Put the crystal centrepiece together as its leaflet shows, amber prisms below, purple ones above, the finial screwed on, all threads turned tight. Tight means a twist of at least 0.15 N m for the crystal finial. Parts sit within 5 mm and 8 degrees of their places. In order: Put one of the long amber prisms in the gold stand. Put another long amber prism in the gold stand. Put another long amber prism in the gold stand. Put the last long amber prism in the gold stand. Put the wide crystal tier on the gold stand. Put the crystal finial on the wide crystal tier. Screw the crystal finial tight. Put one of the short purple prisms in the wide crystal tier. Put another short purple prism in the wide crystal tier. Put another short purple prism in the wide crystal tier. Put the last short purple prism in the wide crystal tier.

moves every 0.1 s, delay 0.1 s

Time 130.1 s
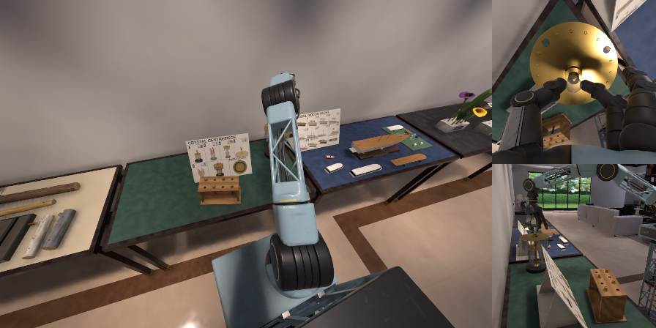C548 R558665497500600500577500436023t500475675i530594676m500521677r470596676e529573388 E478548

R501501501500544499500
R501501500500543499500
R502501500500539500500
R502501500500532500500
R502501499500518499500
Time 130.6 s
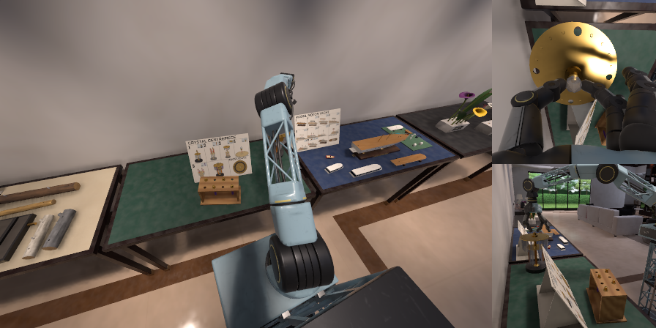C548 R558665497500600499517499401023t500475675i530594676m500521677r470596676e525575389 E478548

R502501499500506499500
R502501499500501500500
hold
R500500500
hold
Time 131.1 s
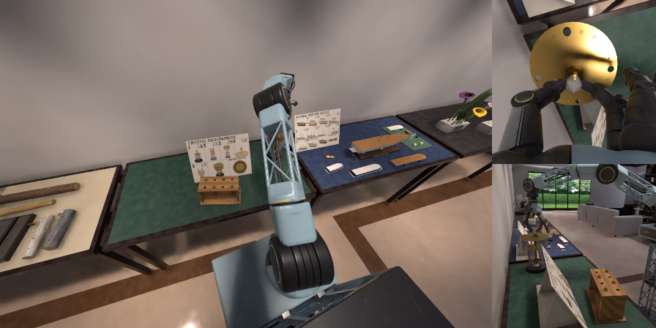C548 R557665497500600500500500400023t500475675i530594676m500521677r470596676e524575389 E478548

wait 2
R502500499t500516494m500479492
R502501499500499500500t500506498m500492497
R502501499500497500500t500499500m500500501
R502501499500493500500m500501500
R502501500500484500500
R502501500500473500500t500499500m500501500
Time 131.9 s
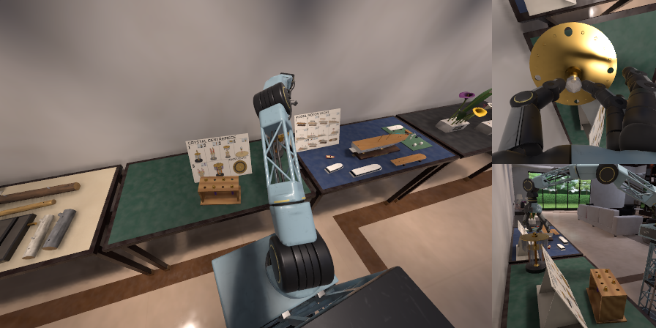C548 R558665497500600500508500400027t500473676i530594676m500523678r470596676e525575389 E478548

R501500499500464501500t500498500m500502500
R500500499500458501500t500497500m500502500
R500500500500456500500
R500499500500455500500
R501499500500455501500i500507497m500501500r500507497
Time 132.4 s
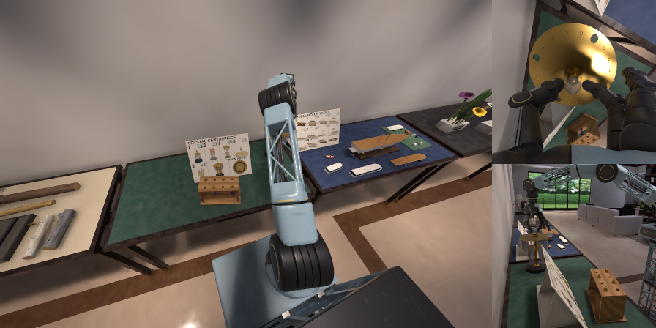C548 R558666497501600499572499430032t500470676i530594676m500525677r470596676e530573388 E478548

R501499500501456501500i500516491m500502500r500517491
R501500500501456501500i500517491r500517490
R499500500500455501500i500516490m500502500r500512492
R499500501500455501500i500514490r500512490
R501499501500456501500i500512491r500512490
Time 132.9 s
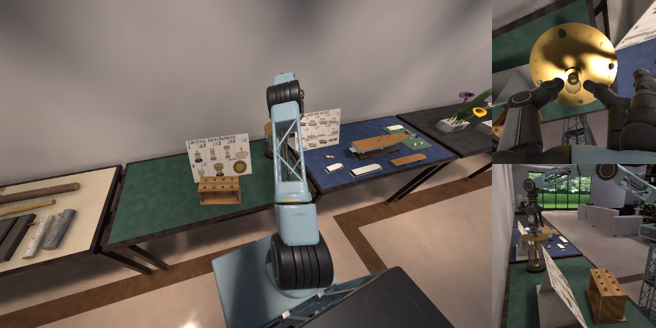C548 R558665497500600499600500507035t500470676i530613666m500528678r470612668e536571387 E478548

R500499501500456500500i500509493r500511491
R500499501501456500500
R499500501500455501500t500499500
R500499500500455501500r500503497
R500500500500456501500
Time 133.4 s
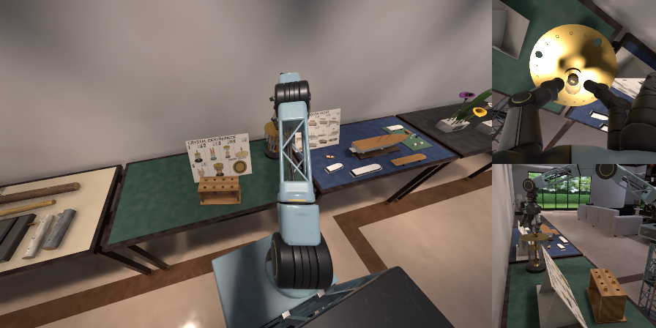C548 R559665498500600499562501578035t500470676i530624657m500528678r470624658e541570387 E478548

R499499500500456501500
R499500500500456500500r500503497
R499500501501456500500
R499500500500458501500
R500499500500463501500
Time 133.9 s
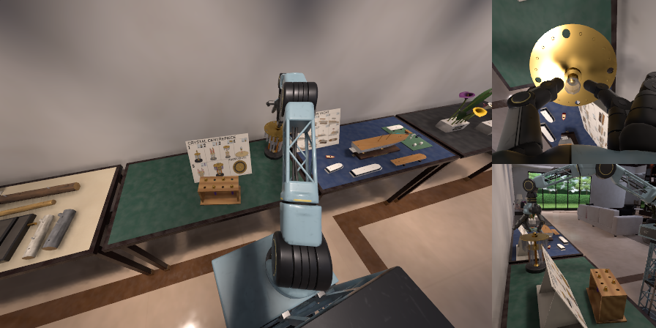C548 R558665498500600500485500599036t500469676i530624658m500528678r470622660e547570386 E478548

R500500500500475500500
R500499500500490500500
R499499499500498500500
hold
Rm500501500r500503497
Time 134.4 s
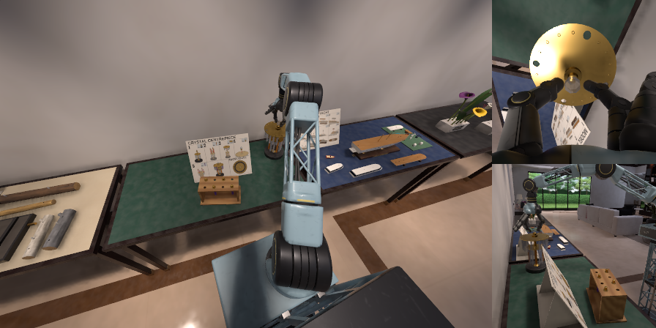C548 R558665498500600499456501590036t500469676i530624658m500528678r470622659e548570386 E478548

R500500500500503500500t500503500m500497500
R500500500500507500500t500507500m500494500
R500500500500515500500t500510500m500490500r500503497
R501500500500525500500t500499500m500489500
R500500500500534500500t500505498i500499500m500495498r500502498
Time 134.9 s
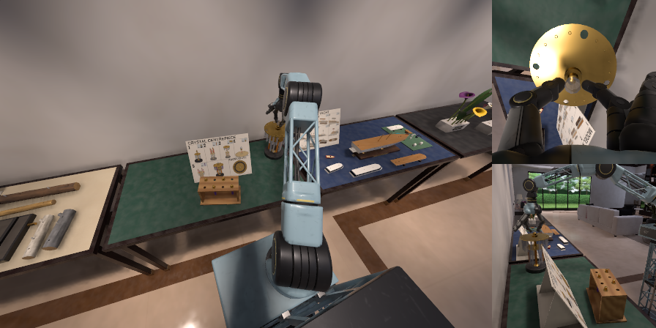C548 R558665498500600499471501596027t500473676i530624658m500523678r470621660e547570386 E478548

R500501500500541500500t500513495i500496503m500483492r500499501
R500501499500544499500t500523491i500493506m500473486r500496503
R500500499500544499500i500493506m500472486r500493505
R500500500500544500500t500524491i500494504m500470486r500492506
R500499500500545500500i500495504r500492506
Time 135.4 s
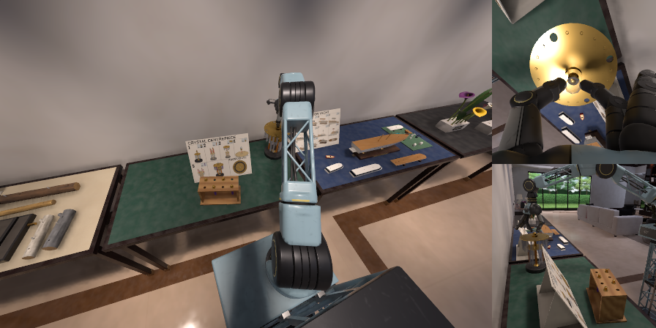C548 R559666498500600500546500589024t500474675i530614666m500521677r470615665e542570387 E478548

R500499500499545499500i500495503r500492505
R500500500499545499500i500494504r500493504
R500500500500543499500
R500500500500538499500i500495503r500494503
R500500500500530500500r500493504
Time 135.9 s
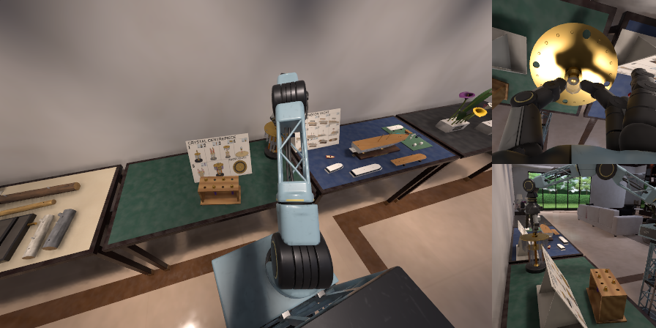C548 R559665497500600499596500527023t500474675i530606671m500521677r470605671e536571388 E478548

R500500500500517500500
Ri500497501m500469486r500495503
hold
Ri500497501r500498500
R500500500500501500500i500496502
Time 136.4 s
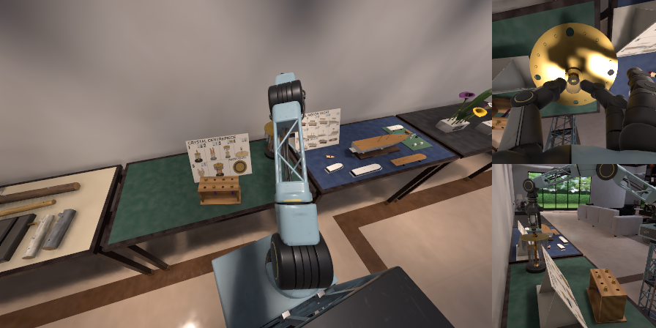C548 R559665497500600499600500506023t500474675i530601674m500521677r470597676e535571387 E478548

R500500500500507500500i500495502r500499500
R500500500500514500500
R500500500500521500500
R500500500500527500500
R500500500500529500500
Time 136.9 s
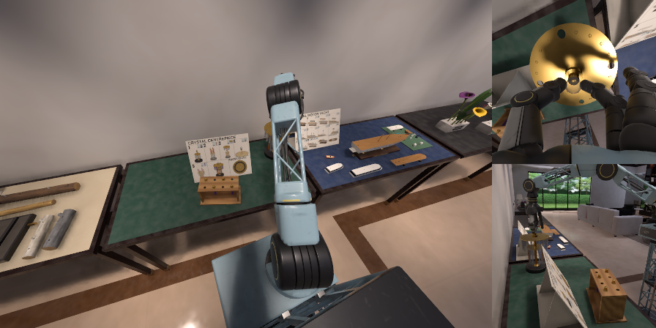C548 R558665497500600500598500482023t500475675i530596676m500521677r470596676e534571387 E478548

R500500500500529500500
R500500500499529499500
R500500500499529499500
R500500500500529500500
R500500500500528500500
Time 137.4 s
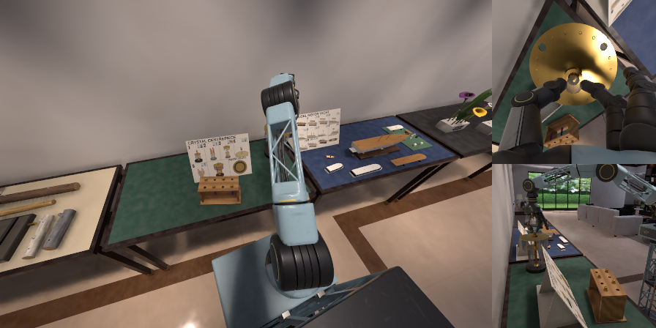C548 R558665497500600499572500430023t500475675i530595676m500521677r470596676e530573388 E478548

R500500500500523500500
R500500500500517500500
R501500499500509500500
hold
hold
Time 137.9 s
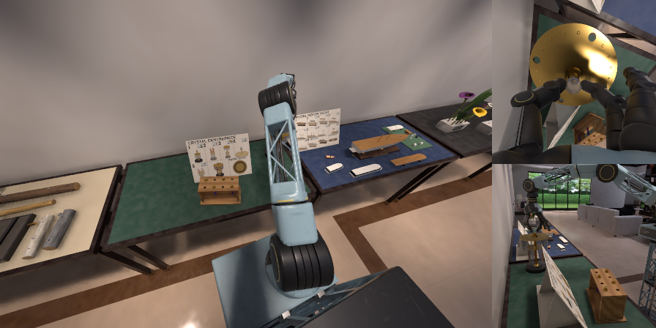C548 R558665497500600500552500415023t500475675i530595676m500521677r470596676e528573388 E478548

Rt500514495i500499500m500479491r500499500
Rt500503499i500499500m500495499r500499500
R500499500499501501500t500499500i500501500m500500501r500501500
Ri500501500m500501500r500501500
R500500500500501500500t500500499
R500498500
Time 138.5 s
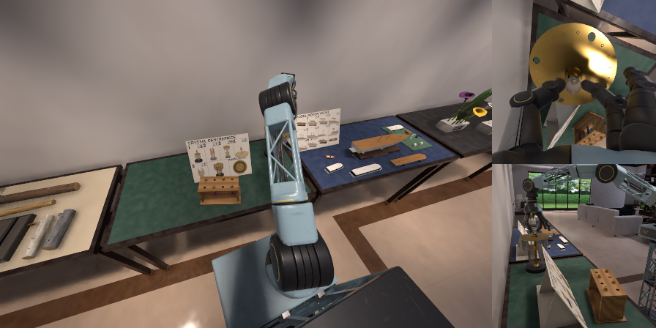C548 R558665497499600499552499414028t500472676i530596676m500523678r470596676e528574388 E478548

R500491500t500501500
R500483499500499500500t500501500
R498471496500496500500
R493465492500490499500
R486475483498479499500i500514492m500501500r500514492
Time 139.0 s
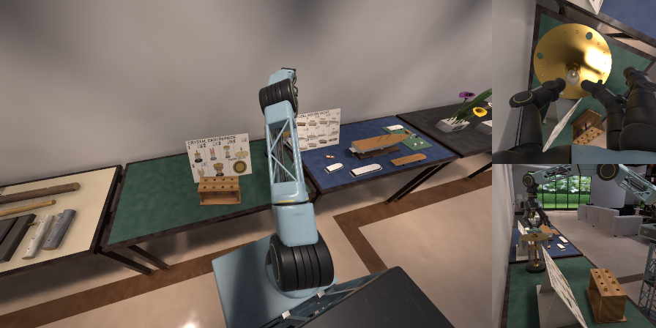C548 R558656496500600499555499417027t500473675i530596676m500523677r470596676e529571387 E478548

R480492474497468499500i500517491m500502500r500517490
R477503470496463499500t500500501i500517490m500502501r500520487
R477505469496463499500i500515489r500515489
R477506470496463499500i500512490r500512491
R478507470496463499500i500509492m500501500
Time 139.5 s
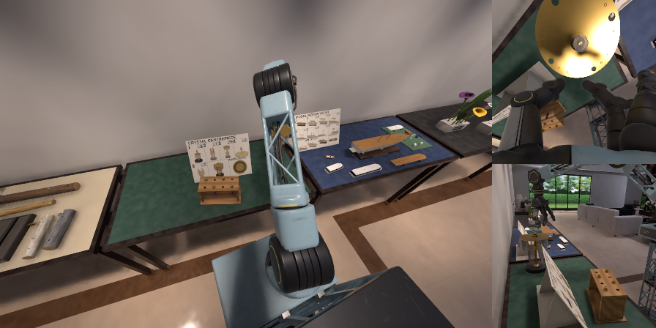C548 R547654482504600495593495463029t500473676i530617663m500525678r470618662e522556378 E478548

R477506469496463499500i500505496r500505496
R477506469496464499500i500503498
R477506469496464499500
R477506469496463499500
R478506469496463499500
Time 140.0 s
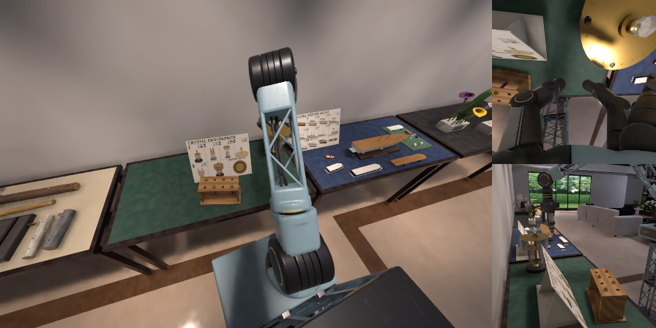C548 R534658464511599493592492537030t500473676i530625657m500526678r470625657e517541364 E478548

R477506469497463498500
R477506469498464498500
R477506469498464498500
R478506469498463498500
R478507469498463498500
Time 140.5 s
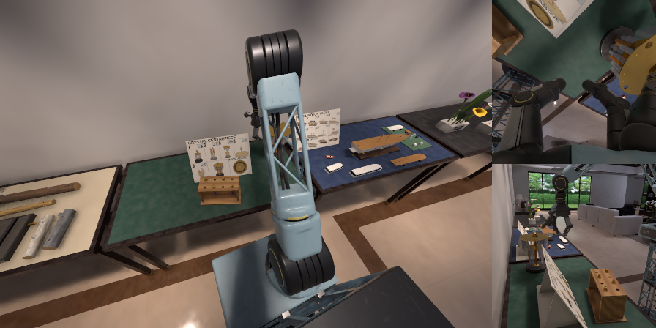C548 R522662448518598499547492588030t500473676i530625657m500526678r470625657e515531352 E478548

R478506468499464498500
R478506468500464498500
R478506468500463497500
R478507468500463497500
R478506468501464498500t500499500
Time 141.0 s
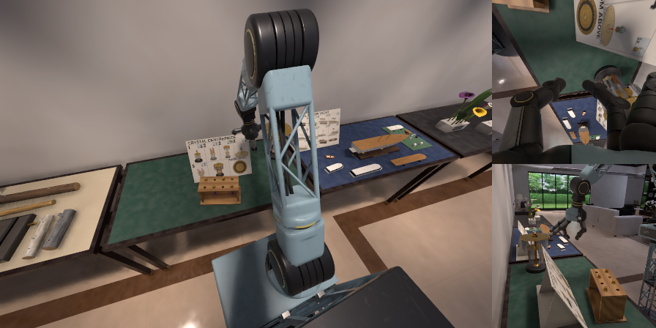C548 R511666431519597512479492597030t500473676i530625657m500526678r470625657e515522338 E478548

R479506468502464498500
R480506468502464498500
R479507469502464498500
R479507469502464498500
R480507469502463499500
